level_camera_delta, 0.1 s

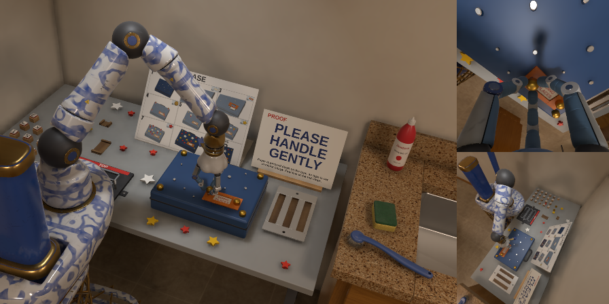R 39 1096 1163, -1 100 0, 100 1 -8, 19, tips 0 -18 147, 15 8 146, -15 8 146. Base. Camera 1215, 6 63 77, 100 -9 0

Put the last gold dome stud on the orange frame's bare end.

R500500500500500500485t500503499i498499499m503498499
